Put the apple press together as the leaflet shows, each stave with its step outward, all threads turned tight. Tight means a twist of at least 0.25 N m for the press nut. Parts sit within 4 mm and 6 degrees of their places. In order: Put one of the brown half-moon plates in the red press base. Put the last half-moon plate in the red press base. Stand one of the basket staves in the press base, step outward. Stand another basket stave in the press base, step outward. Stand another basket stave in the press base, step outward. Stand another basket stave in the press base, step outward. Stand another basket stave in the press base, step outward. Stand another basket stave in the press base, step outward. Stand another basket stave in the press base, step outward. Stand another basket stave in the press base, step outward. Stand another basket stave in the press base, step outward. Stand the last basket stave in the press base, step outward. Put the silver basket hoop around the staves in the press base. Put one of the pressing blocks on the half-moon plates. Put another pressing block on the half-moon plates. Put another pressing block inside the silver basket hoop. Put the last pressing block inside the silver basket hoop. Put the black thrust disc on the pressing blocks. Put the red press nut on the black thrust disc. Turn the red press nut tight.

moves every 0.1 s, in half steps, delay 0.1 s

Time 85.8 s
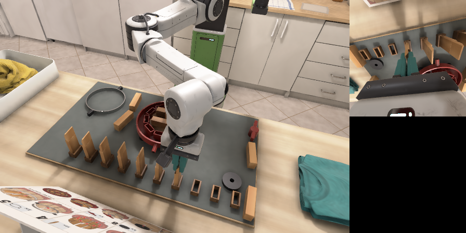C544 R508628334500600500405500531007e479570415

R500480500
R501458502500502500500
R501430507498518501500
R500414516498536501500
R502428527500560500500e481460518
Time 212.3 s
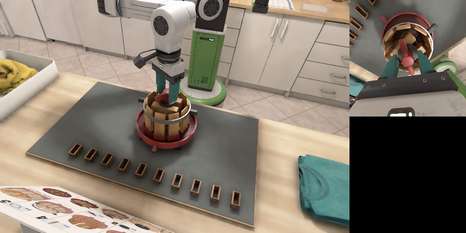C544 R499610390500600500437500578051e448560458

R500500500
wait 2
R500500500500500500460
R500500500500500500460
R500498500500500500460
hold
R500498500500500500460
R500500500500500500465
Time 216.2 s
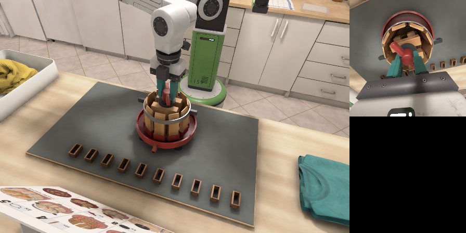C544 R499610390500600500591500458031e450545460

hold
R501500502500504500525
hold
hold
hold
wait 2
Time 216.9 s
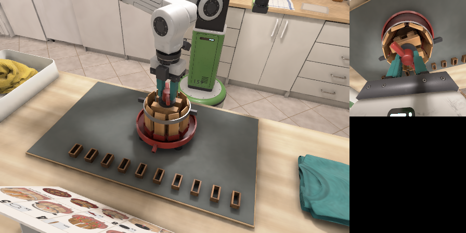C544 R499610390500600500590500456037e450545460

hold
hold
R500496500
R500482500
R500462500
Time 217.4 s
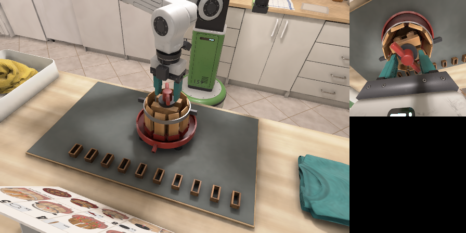C544 R499609390500600500589500455056e450545460

R502436506e507460512
R506416516e510448521
R514414535e507452530
R520426551e496486532
R518446550e492502528
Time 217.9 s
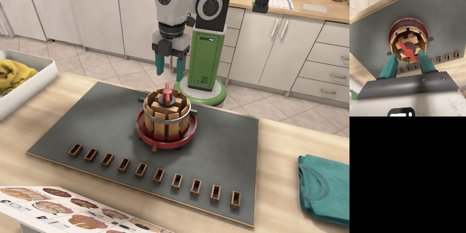C544 R501591395500600500589500455056e452535464

R512466537
R508484519
R504494507
hold
hold
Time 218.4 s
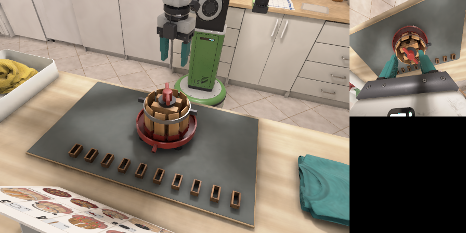C544 R503585401500600500589500455056e451534469

hold
hold
hold
hold
hold
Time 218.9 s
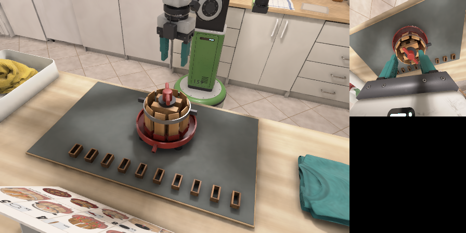C544 R503585401500600500589500455056e451534469

hold
hold
hold
hold
hold
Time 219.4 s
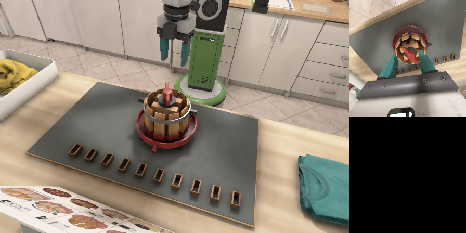C544 R503585401500600500589500455056e451534469

done
